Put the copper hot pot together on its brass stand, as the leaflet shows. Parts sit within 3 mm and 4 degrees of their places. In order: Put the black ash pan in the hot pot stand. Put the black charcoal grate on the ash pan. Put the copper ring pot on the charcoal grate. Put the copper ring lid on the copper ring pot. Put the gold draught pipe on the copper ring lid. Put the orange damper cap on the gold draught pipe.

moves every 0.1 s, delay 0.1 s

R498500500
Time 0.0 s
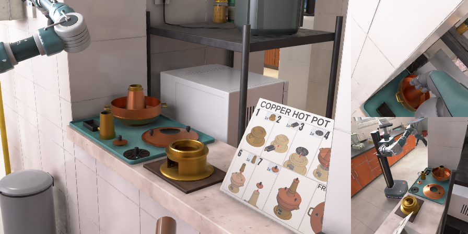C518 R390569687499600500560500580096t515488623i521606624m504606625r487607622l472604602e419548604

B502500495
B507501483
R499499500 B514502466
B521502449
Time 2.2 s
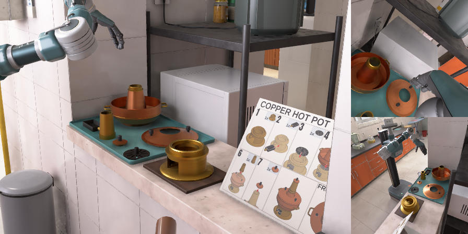C518 R435569662499600500587501550096t515488623i521606624m504606625r487607622l472604602e429548574

Ri502500500m502500500r501448487l503463506
Rr502437457l507439486
Ri502500500r502456447l507444457
Rr502484459l505472452
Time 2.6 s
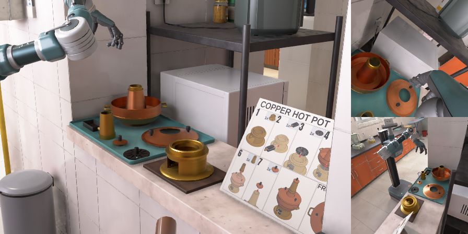C518 R435569662499600500587501550096t515488623i523605624m506606625r489541585l478543591e429548574

Rr501498486l501496470
Rr500500498l500501493
R498501501t500502501i500494501m500497500r500500497l500500498
R497505503501500500500t500508501i500489501m500492500
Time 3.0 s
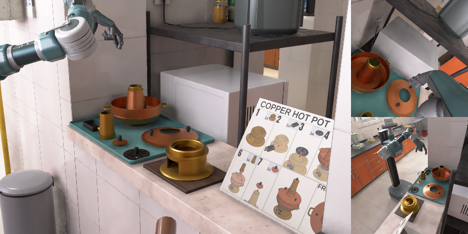C518 R435569662499600500587501550096t515488623i524604625m506606625r490540569l479539562e429548574

R496513506501499501500t500511501i500486501m500488500
R493526510502498501500t500512501i500488500m500488500
R490538515503498502500t500511500i500496500m500488500
R488548519503498502500t500505500i500497500m500495500
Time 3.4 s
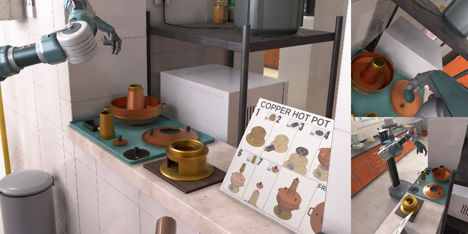C518 R433579666498600503586500551074t515502625i524589626m506592625r490540566l479539560e430553575

R487552521503498502500t500505500m501496500
R486554522503498501500t500507500i500495500m500497500r500500499l500501499e505525510
R486554521503498501500t500502500i500499500m500498500e504526511
R486554521503498502500t500507500i500497500m500496500e503527513
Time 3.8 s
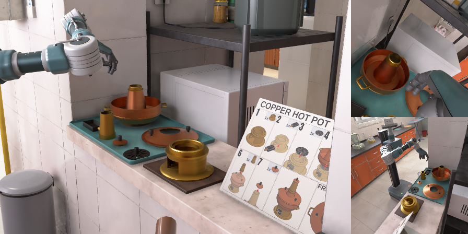C518 R428600674496600507584500554063t515508624i524586626m506587625r490540566l478539559e432563579

R487554521503498502500t500498500i500501500m500501500e503530512
R487554521504498502500m500501500r500500501
R487554520
R488552519503499502500
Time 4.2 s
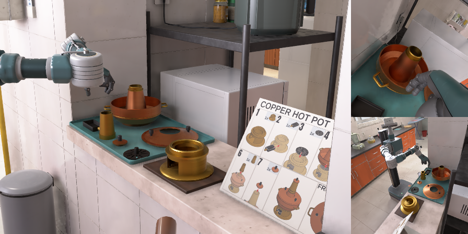C518 R423622683492599510583501556065t515507624i524587626m506587625r490540566l478540559e433576585

R490545517503498501500e498527510
R493534511503498501500e498519505
R495521506502499501500
R497509502
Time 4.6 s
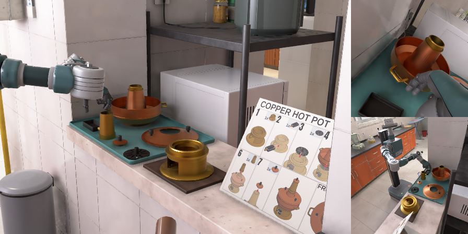C518 R420636688490599514582500557065t515507624i524587626m506587625r490540566l478540559e432584589

hold
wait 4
R499499501
R498498501
hold
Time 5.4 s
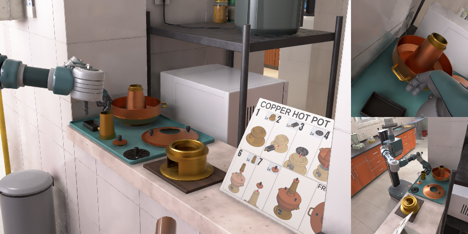C518 R420637688490599514582500557065t515507624i524587626m506587625r490540566l478540559e432585589

hold
R499500500
hold
R499503500t500501500m500499500
R499507499t500509500i500496500m500496500r500501498
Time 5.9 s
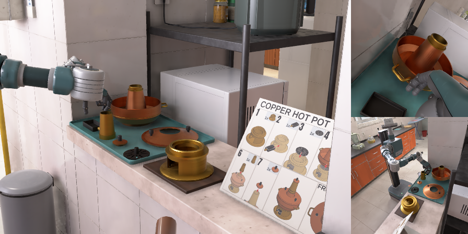C518 R420637688490599514582500557065t515507624i524587626m506587625r490540566l478540559e432585589

R500514499500499500500t500502500i500499500m500498500r500501500
R501522498t500507500i500496500m500496500r500500499
R500528498t500498500i500499500m500499500r500500501
R499528499t500498500e498513497
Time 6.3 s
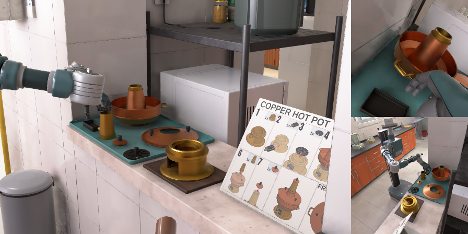C518 R420645687490599514581500558056t515513625i524583626m506584625r490540566l478540559e431590588

R499523500501500499500i500501500m500501500
R499517501
R499511500
hold
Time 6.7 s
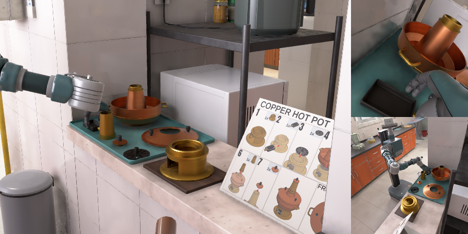C518 R420653687490598515581499558060t515510625i524584626m506584625r490540566l478540559e430594588

R499501500
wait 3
Rt500503500i500498500m500497500
R499500500t500505500i500496500m500495500
Ri500496500m500495500
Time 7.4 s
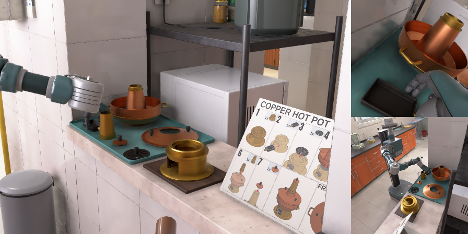C518 R420653687490598515581499558056t515512625i524583626m506582625r490540566l478540559e430594588

Rt500504500i500495500m500495500
Rt500504500i500495500m500495500
Rt500499500i500495500m500499500
Rt500501500i500499500m500499500
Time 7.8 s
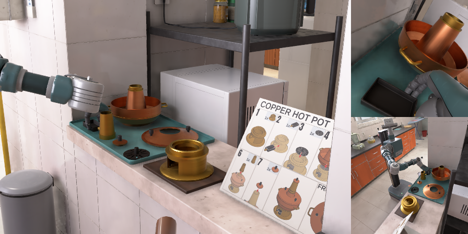C518 R420653687490598515581499558050t515513625i524578626m506578626r490540566l478540559e430594588

Rt500512498i499496499m500495498r500500498l501500499
Rt501524496i499491498m500489497r500500497l501500497
R499499500t502530493i499487497m500486496
R499493501i499486498r500500497
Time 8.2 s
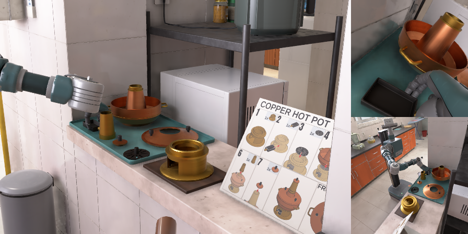C518 R420653687490598515581499558047t515516624i524577625m506577625r490540564l479540557e430594588

R499485500t502529493i499485497m500485496r500500497l500500498
R499472500500501500500l500500498
R499462498500503500500r500500497l500500498e505478499
R501450495500505500500t503529493r500500497l500501498
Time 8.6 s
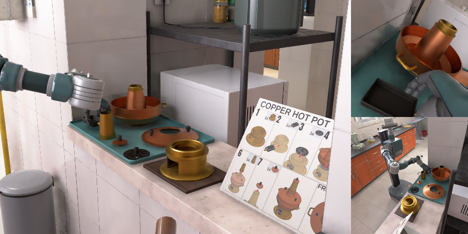C518 R420644687490598515582499557046t515516624i524577625m507577625r490540561l479540555e431589587

R503443491500507500500
R505441486500509500500m499485496r500501497l500501498
R506442481499510500500e503469489
R508445476499510500500e502468484
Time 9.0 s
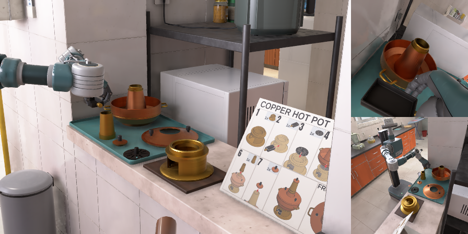C518 R423621681492598516588499547046t515516624i524577625m506577625r490541557l478541552e433578585

R510446472500511500500r499501499l500501499
R513450467500512500500
R514453464500513500500
R516457461499514500500r500502499
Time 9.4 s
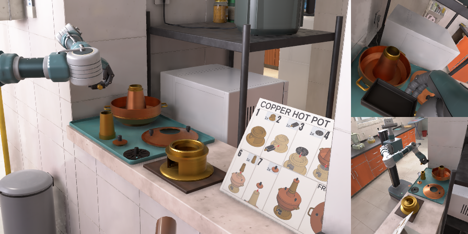C518 R428601669495598517595499532046t515516624i524577625m506577625r490542557l478542551e432567575

R517460458499515500500e494480467
R518464454500515500500e491482463
R519468452500515500500
R520473450500515500500
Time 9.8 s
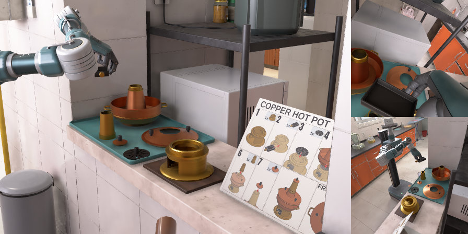C518 R435587650499598518599499512046t515516624i524577625m506577625r490543556l478542551e429560561

R521478449499516500500
R522483447499517500500
R523486446500517500500
R523491445500517500500e481505460
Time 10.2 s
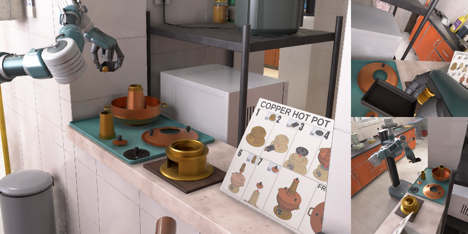C518 R444579629502598518599500489046t515516624i524577625m506577625r490543556l478542551e423560547

R522496445500517500500e479505462
R522502446499517500500e479509464
R523506446500517500500e477511465
R523512447500516500500
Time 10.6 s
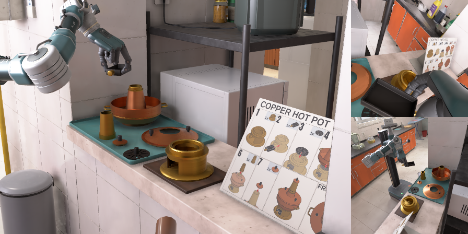C518 R453580607506598517594500466046t515516624i524577625m506577625r490543556l478542551e415563532

R523517448500516499500
R522524451499516499500
R521529453499516500500
R519535457500516500500
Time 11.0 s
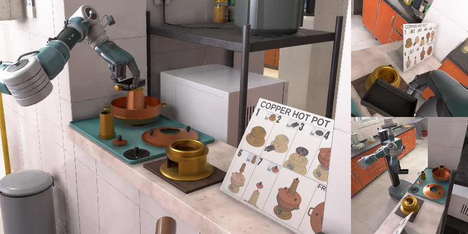C518 R462589586509599514584500446046t515516624i524577625m506577625r490543556l478542551e405568522

R518539460500515500500
R516545465500513499500
R515548469500512499500
R512552474500512499500
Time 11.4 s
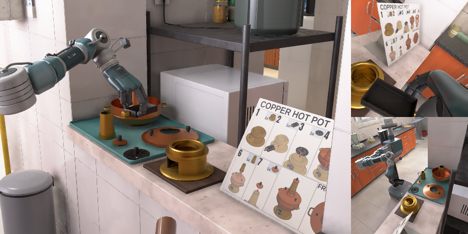C518 R469607571512598513573500431046t515516624i524577625m506577625r490543556l478542551e398572516

R510554480500511500500
R508557485500509500500
R507557489500508500500
R505555493500506499500
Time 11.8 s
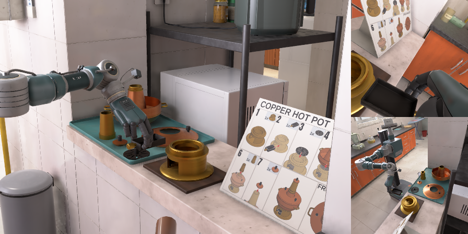C518 R473629564513599511563500422046t515516624i524577625m506577625r490543556l478542551e398574515

R503550496500505499500
R501537499500504500500
R500523500
R500509501e505500503
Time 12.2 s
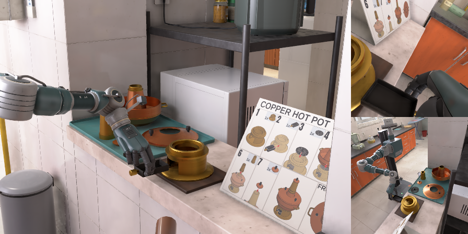C518 R475646563514599510558500419046t515516624i524577625m506577625r490543556l478542551e401577518

Re502497501
R499498501500500499500
hold
hold
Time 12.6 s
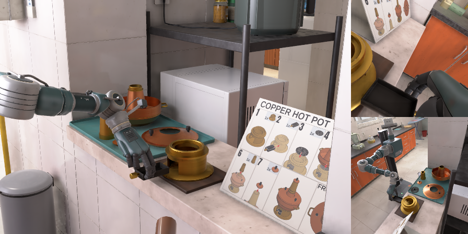C518 R475647563514598510558500419046t515516624i524577625m506577625r490543556l478542551e402576518

R503499504500500499500
R508499507501500497500
R515499513500500496500
R520500516499500496500
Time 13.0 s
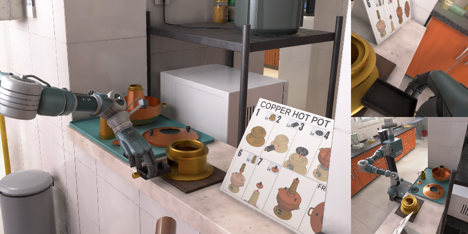C518 R478647565517598511558499419046t515516624i524577625m506577625r490543556l478542551e404577520

R522500519498500496500
R522500518497500496500
R520499517496500496500
R518501515496500497500
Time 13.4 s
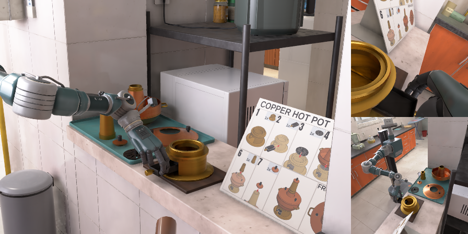C518 R488647572522597507558493419046t515516624i524577625m506577625r490543556l478542551e412579529

R512502512495500496500
R507503508494500495500
R501502505495500496500
R499500504
